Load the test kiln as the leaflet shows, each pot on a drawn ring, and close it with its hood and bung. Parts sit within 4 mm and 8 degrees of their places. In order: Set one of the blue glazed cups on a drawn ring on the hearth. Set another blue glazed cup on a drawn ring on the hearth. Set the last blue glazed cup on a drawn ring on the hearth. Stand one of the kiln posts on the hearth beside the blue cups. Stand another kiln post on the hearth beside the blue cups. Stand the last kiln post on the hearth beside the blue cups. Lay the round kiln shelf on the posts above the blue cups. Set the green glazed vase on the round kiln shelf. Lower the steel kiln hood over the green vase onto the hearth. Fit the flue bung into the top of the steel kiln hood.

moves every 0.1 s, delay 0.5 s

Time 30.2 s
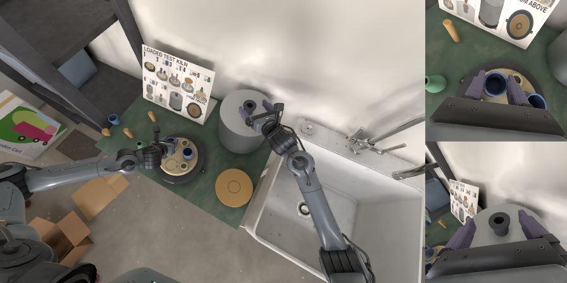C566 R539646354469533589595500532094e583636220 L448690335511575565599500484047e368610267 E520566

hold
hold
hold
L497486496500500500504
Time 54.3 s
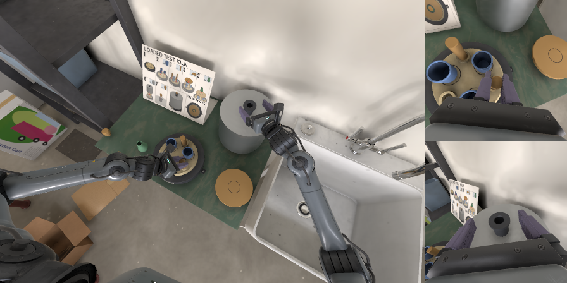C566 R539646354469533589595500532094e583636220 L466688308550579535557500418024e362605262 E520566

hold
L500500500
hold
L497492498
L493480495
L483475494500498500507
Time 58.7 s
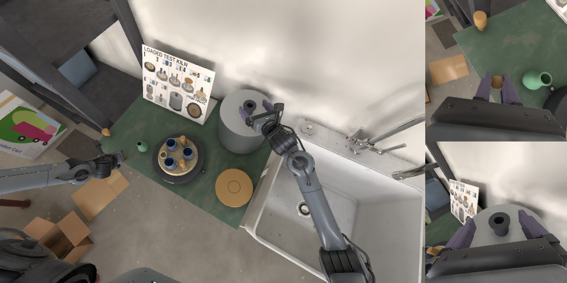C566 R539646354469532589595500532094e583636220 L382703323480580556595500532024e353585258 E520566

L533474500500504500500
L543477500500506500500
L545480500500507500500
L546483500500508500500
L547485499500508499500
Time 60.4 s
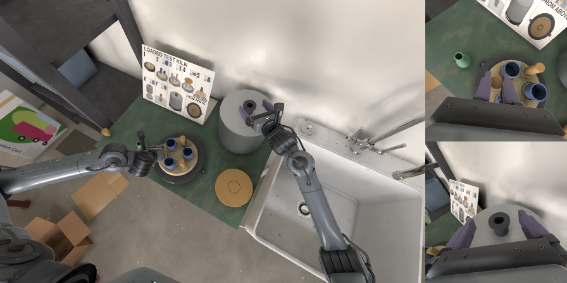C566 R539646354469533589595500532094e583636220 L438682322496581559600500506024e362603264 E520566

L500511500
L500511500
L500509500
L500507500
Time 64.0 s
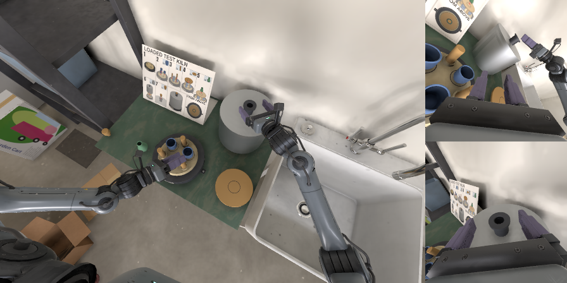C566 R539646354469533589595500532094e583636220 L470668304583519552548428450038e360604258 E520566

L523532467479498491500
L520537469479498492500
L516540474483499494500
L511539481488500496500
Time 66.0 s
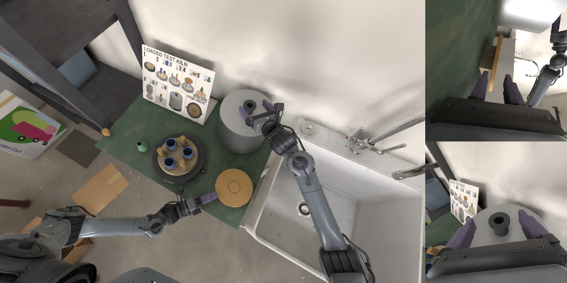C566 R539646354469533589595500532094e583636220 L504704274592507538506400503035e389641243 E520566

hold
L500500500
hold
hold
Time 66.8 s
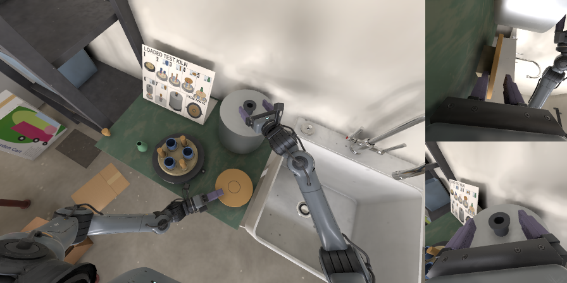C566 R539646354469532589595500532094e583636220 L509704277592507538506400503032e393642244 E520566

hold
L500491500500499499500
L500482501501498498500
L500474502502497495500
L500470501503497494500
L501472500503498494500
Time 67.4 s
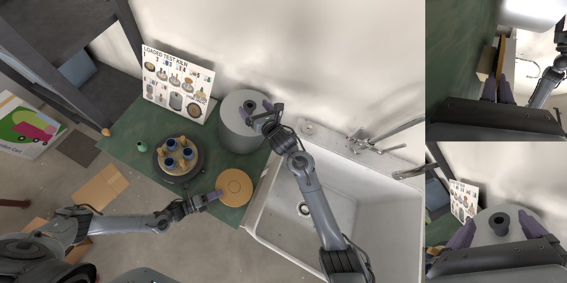C566 R539646354469532589595500532094e583636220 L509704277592507538506400502010e393642244 E520566

L500476501502498495500
L500486501
L500495501501500498500
hold
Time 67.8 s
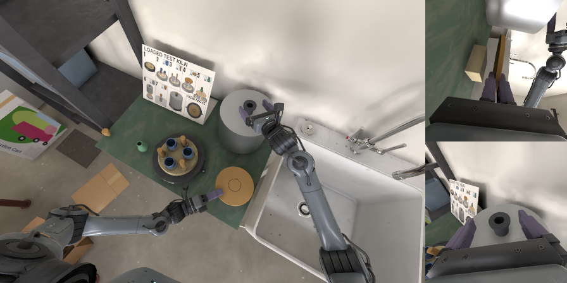C566 R539646354469532589595500532094e584636220 L509696277591504542503400502010e390641244 E520566

hold
L501499500501500498500
hold
L497494501
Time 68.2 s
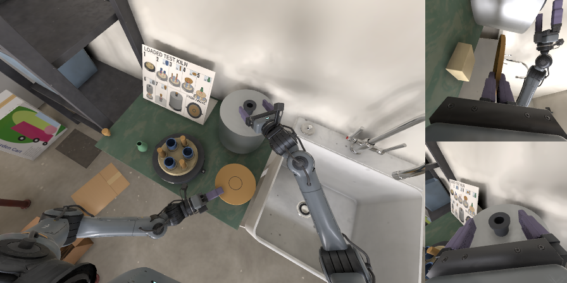C566 R539646354469532589595500532094e584636220 L509688277590500544500400500010e387639243 E520566

L492486504501499499500
L483481509501497498500e484488505
L472479514501495498500
L464481519501493498500
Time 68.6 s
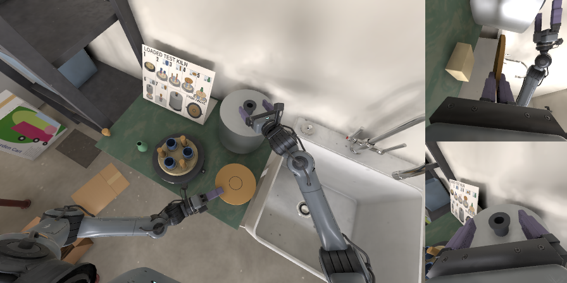C566 R539646354469533589595500532094e584636220 L509688277590498543499400499010e388640243 E520566

L459483521501491499500
L456485522500490499500
L455488523500489498500
L455490524501489498500
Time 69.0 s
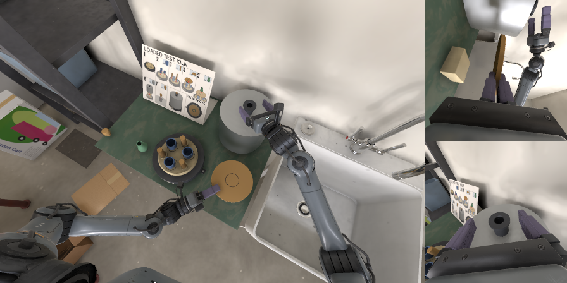C566 R539646354469532589595500532094e583636220 L502681281588498547498400499010e381635245 E520566

L454493524501489499500
L454495524501489499500e486484500
L454498523501490499500
L456501522501492499500
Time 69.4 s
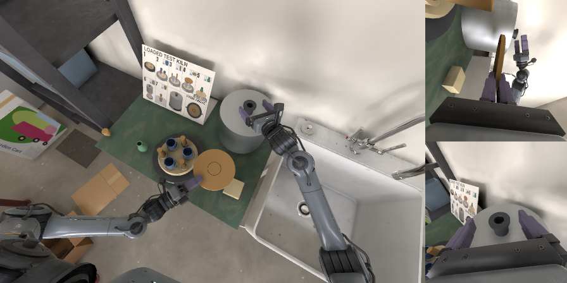C566 R539646354469533589595500532094e583636220 L485676289581499559499400499010e373628244 E520566

L460504519501493499500
L468505516502495499500
L476506512501497499500
L485504508
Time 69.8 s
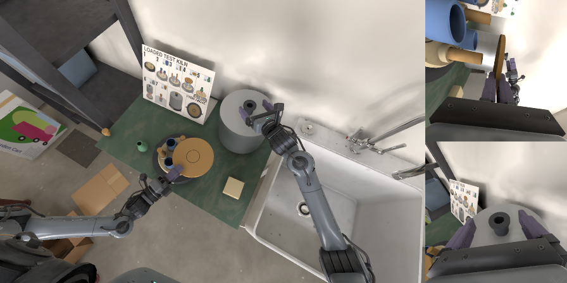C566 R539646354469533589595500532094e583636220 L462673300569498573498400499010e364619242 E520566

L494501504
hold
L501499500
L500499500502500500500
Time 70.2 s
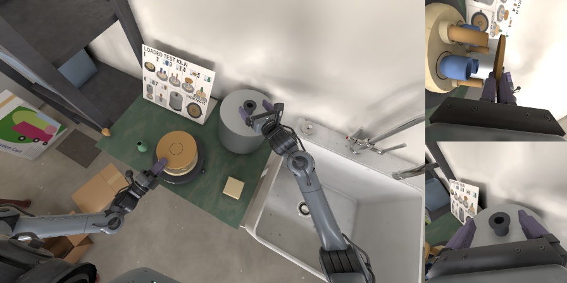C566 R539646354469533589595500532094e584636220 L448676307563498577498400499010e362616242 E520566

hold
hold
L501504501
L501509501
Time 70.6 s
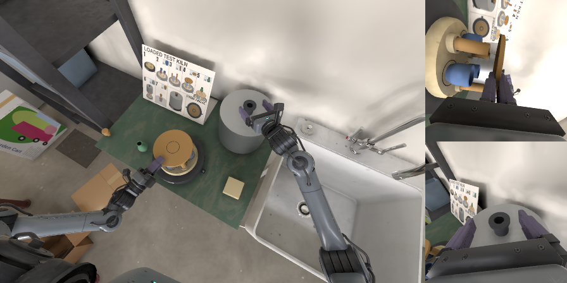C566 R539646354469533589595500532094e583636220 L445677308563498578498400499010e362616242 E520566

L501509500
L500507501
L499504501
hold
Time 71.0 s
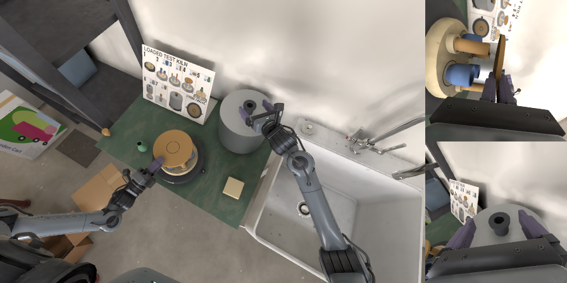C566 R539646354469533589595500532094e583636220 L445677308563498578499400498010e362616242 E520566

hold
hold
hold
L500498501
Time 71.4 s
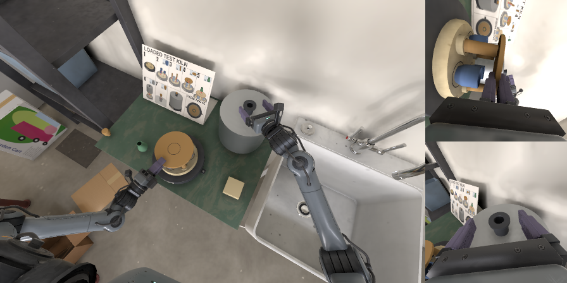C566 R539646354469533589595500532094e583636220 L445681308563498578499400498010e364619241 E520566

hold
hold
hold
L500499500500500500513
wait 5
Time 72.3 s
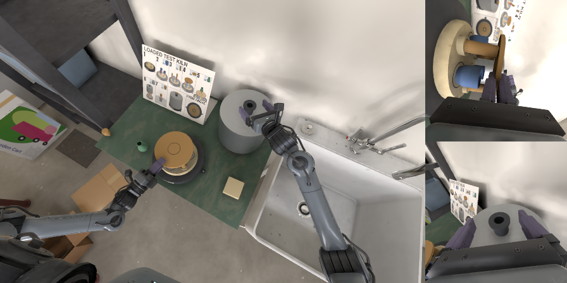C566 R539646354469533589595500532094e583636220 L445681308563499578500400499010e364619241 E520566

L495500493
L485500481
L474501479501498506527
L467502489502496516500
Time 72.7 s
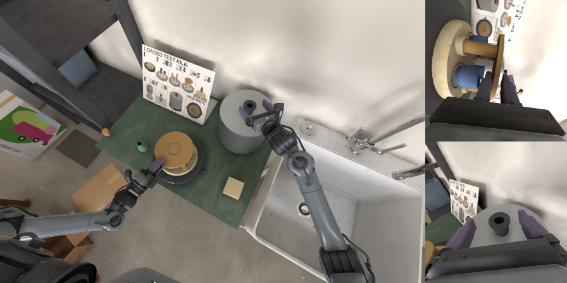C566 R539646354469532589595500532094e583636220 L445681309563498578499400499023e364619241 E520566

L468502503502495524500
L473503514502495528500
L478504518501497530500
L481504519500498530500
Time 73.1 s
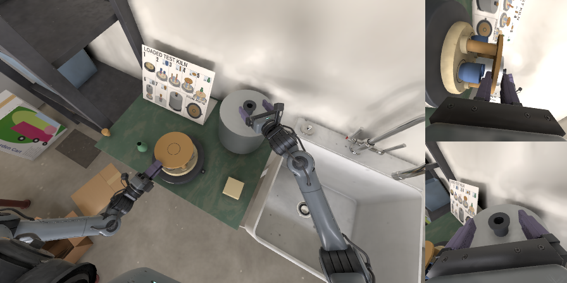C566 R539646354469533589595500532094e583636220 L439681302562500579503400498023e361616239 E520566

L482504520499499530500
L484504519498501530500
L485504519497503530500
L484505520495504530500
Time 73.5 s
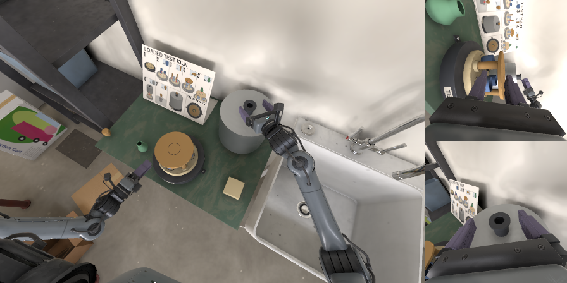C566 R539646354469532589595500532094e584636220 L428682306553519582537407497046e356606242 E520566

L484505521493506529500
L485506521492508528500
L484507522490510527500
L483509524489511525500
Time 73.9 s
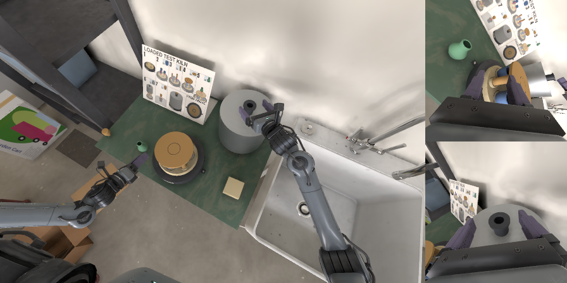C566 R539646354469532589595500532094e583636220 L420684314539542582575434498050e353594250 E520566

L482511524489510521500
L485516521491508515500
L491514514494505509500
L497507505
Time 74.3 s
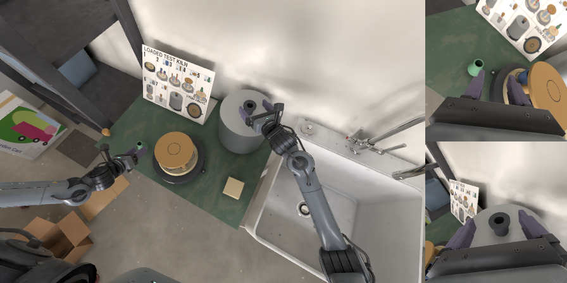C566 R539646354469532589595500532094e583636220 L413687323524565573596473493050e352583256 E520566

L499502500499501501500
hold
hold
hold
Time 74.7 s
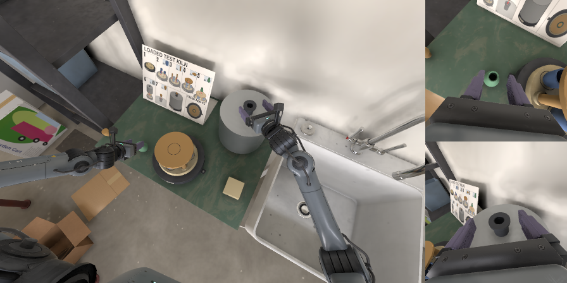C566 R539646354469532589595500532094e583636220 L406693334512579560598499481050e353583260 E520566

hold
L501501500
hold
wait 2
L501510504
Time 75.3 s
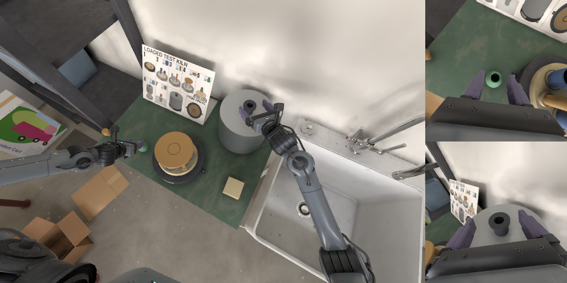C566 R539646354469532589595500532094e583636220 L405693334512580559598500480050e353583260 E520566

L502519507
L502519507
L501514507
L500507504
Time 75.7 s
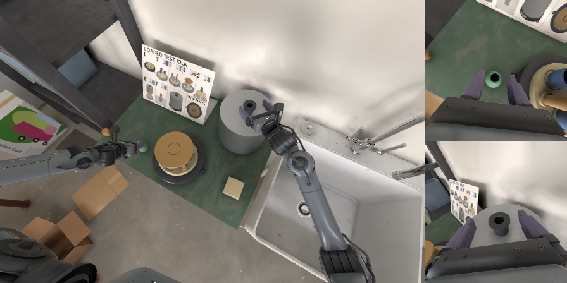C566 R539646354469532589595500532094e583636220 L406693334512580559598500480050e353584260 E520566

hold
L499500500
L499500500500500500472
L500500500
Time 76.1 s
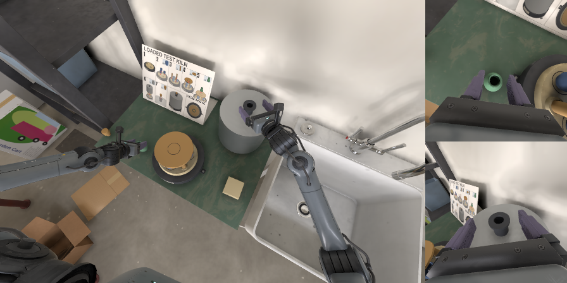C566 R539646354469533589595500532094e583636220 L406701337512580559598500480050e356592259 E520566

hold
hold
hold
hold
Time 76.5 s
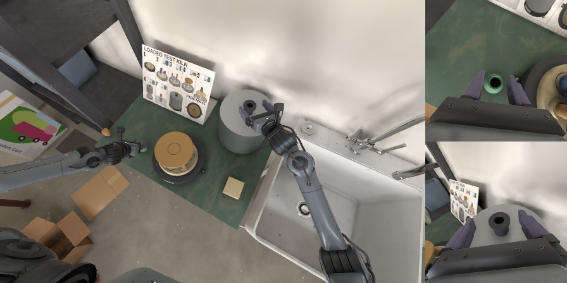C566 R539646354469532589595500532094e583636220 L406702338512580559598500480050e356593259 E520566

hold
L500500500500500500492
hold
hold
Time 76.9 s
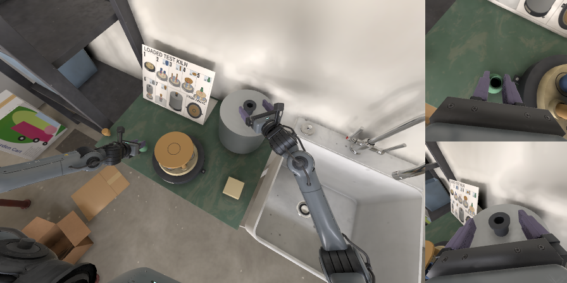C566 R539646354469532589595500532094e583636220 L406702338512580559598500480029e356593259 E520566

L500487500
L501473500500501500500
L503462500500506500500
L508456498500512500500
L513455497500515500500
L518459495500516500500
L522464493500517500500
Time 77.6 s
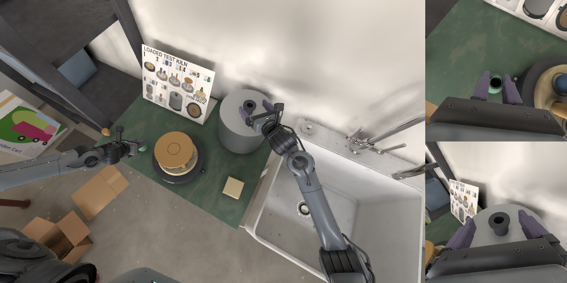C566 R539646354469533589595500532094e583636220 L407696337512580559598500480029e354588260 E520566

L525468492500517500500
L527472492500517499500
L530476491500517499500
L533480490500517500500
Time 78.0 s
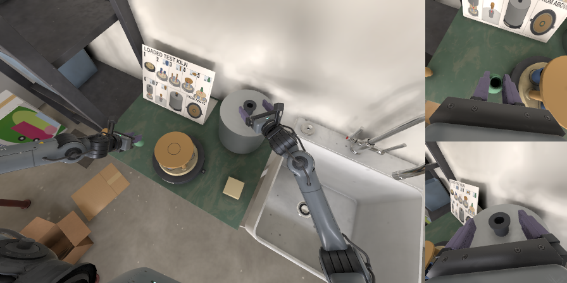C566 R539646354469532589595500532094e584636220 L411679336522580556593500463029e352573261 E520566

L535484489500517500500
L539488488500517500500
L541492487500517500500
L543498486499516500500
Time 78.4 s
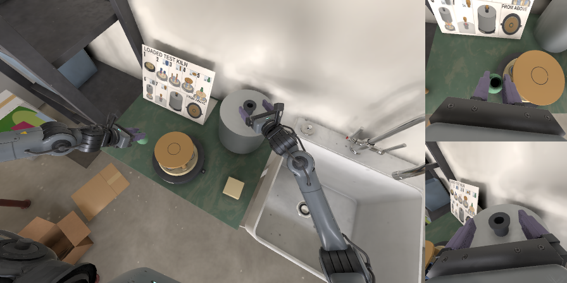C566 R539646354469532589595500532094e583636220 L422665333536580548580500440029e352562261 E520566

L542503486499513500500
L535507489500509500500
L525508492500505500500e509528507
L513505496
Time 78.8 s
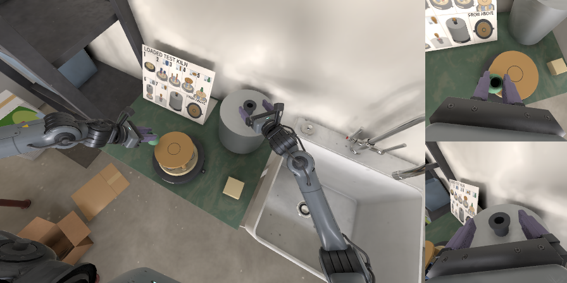C566 R539646354469532589595500532094e583636220 L439659327547580537561501421029e353565262 E520566

hold
hold
hold
hold
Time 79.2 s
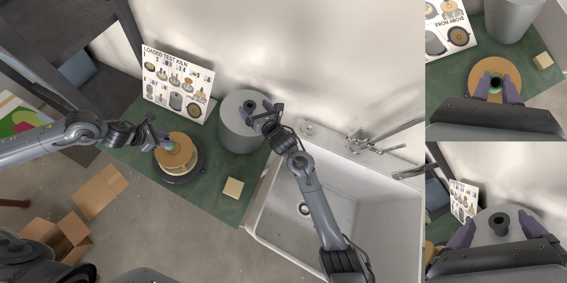C566 R539646354469533589595500532094e583636220 L455660322553580528547500411029e356585264 E520566

hold
hold
L499500501
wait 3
L500505499
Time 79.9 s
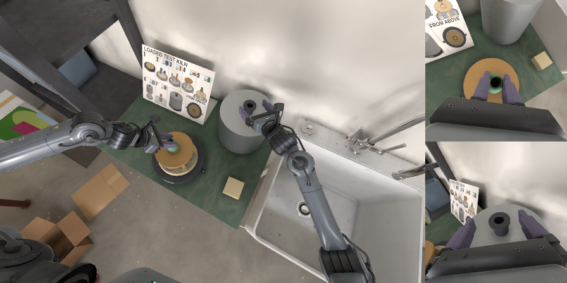C566 R539646354469532589595500532094e583636220 L457661321553580528546500411029e357588266 E520566

L500510499
L500511499
L500509500500500500515
L499505500
hold
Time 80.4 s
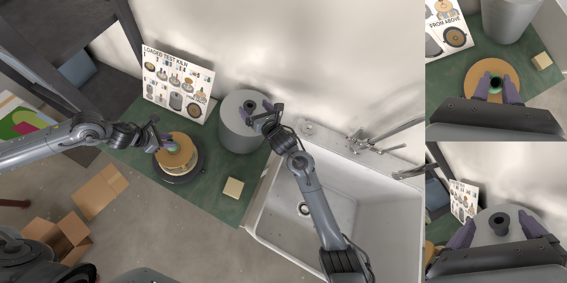C566 R539646354469532589595500532094e583636220 L457661322553580528546500411029e357588266 E520566

hold
hold
hold
hold
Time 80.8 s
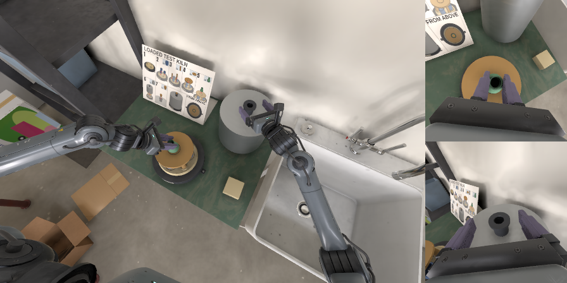C566 R539646354469533589595500532094e583636220 L457666321553580527546500411029e358590265 E520566

hold
L492487498500500500508
L480477496500499500500
L464485500500494500500
L453499507501489499500
L449509512501487498500
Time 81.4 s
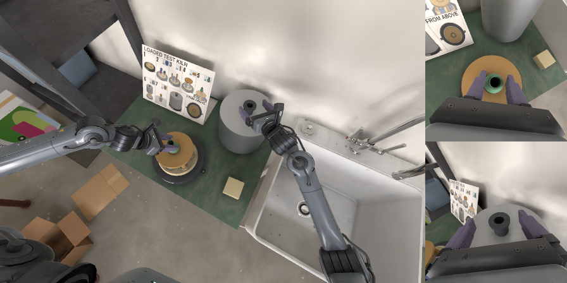C566 R539646354469532589595500532094e583636220 L457666321553580528546500411044e358590265 E520566

L449513516501485498500
L451515518501483499500
L453517518501481499500
L455518518501481499500
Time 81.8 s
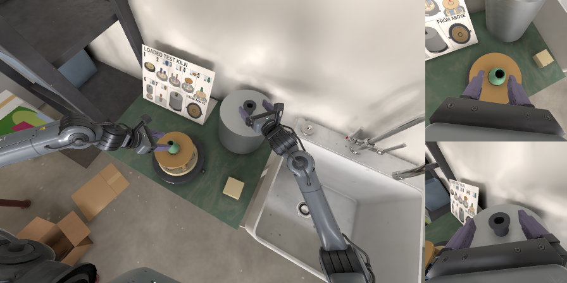C566 R539646354469532589595500532094e583636220 L448660321552580530550500413052e353575263 E520566

L456517518502482499500
L458517517502482500500
L458518517501481500500
L459518517501481499500
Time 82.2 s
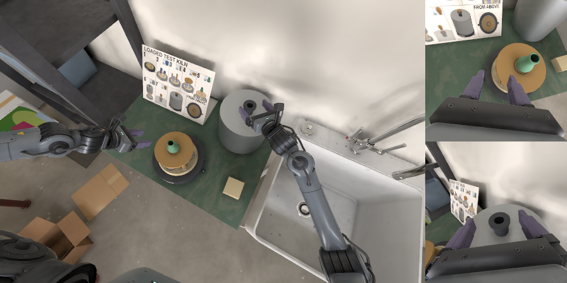C566 R539646354469532589595500532094e583636220 L426665327545579542568500427052e353559261 E520566

L459519516502482499500
L457520516502482500500
L456521517501481500500
L455521518502482500500
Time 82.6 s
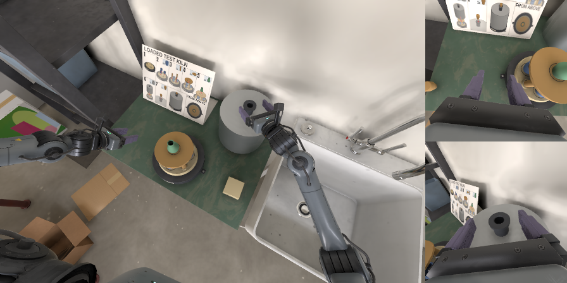C566 R539646354469532589595500532094e583636220 L404673336530577556588500452052e352561260 E520566

L454522518502483501500
L453524516501484501500
L455523516501486500500
L462520513501490500500
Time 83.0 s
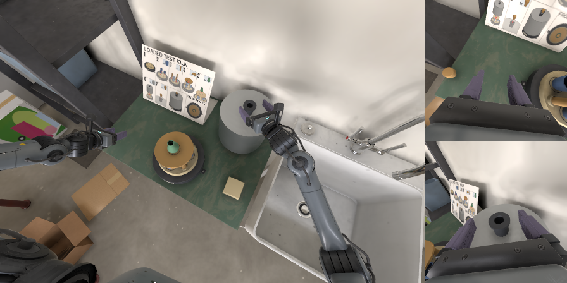C566 R539646354469533589595500532094e583636220 L387681343517575564597500475052e352567260 E520566

L471516510501494501500
L485509505
L496502501
hold
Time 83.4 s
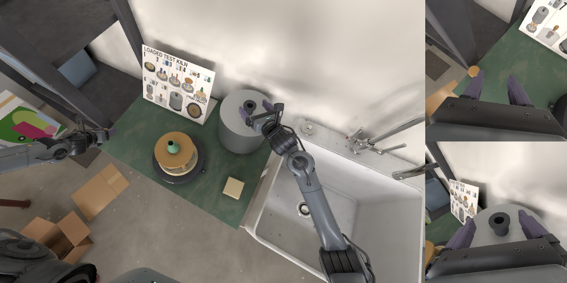C566 R539646354469533589595500532094e583636220 L366691350499574567600500502052e353579260 E520566

hold
L499510505
L498519510
L500520510
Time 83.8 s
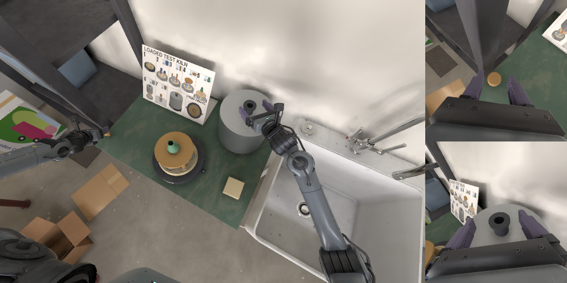C566 R539646354469533589595500532094e583636220 L354698355492573568599500512052e355588260 E520566

L500515508
L499508504
hold
hold
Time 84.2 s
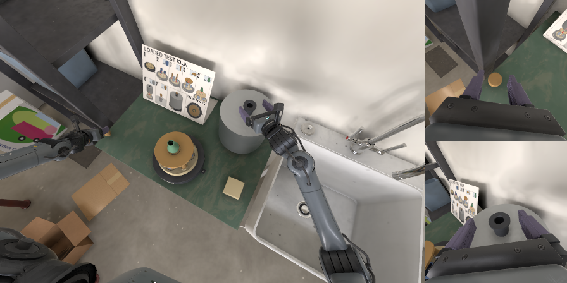C566 R539646354469532589595500532094e583636220 L353700356492573568599500512052e355590260 E520566

L500500499499500500473
hold
hold
hold
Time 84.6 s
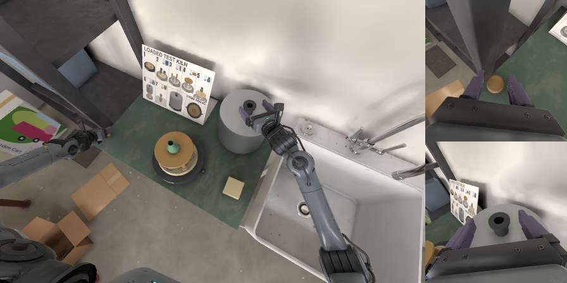C566 R539646354469533589595500532094e583636220 L353706359492573568599500512052e359599261 E520566

hold
hold
hold
hold
